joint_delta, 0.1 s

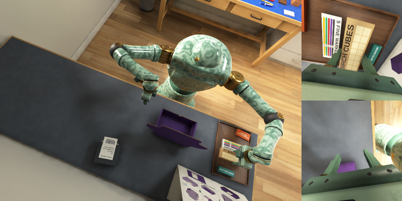R joints 140 56 -91 121 157 -123 20, 470 -230 921, 0 2 -100, -100 1 0, 70. L joints 121 59 -83 87 141 -131 -12, 599 386 869, 0 1 -100, 100 3 0, 59. Torso joints 101. Base. Camera 848 -160 1780, -39 -5 -92, -36 93 10

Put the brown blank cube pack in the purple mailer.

L560465469552570480601496 B500500500
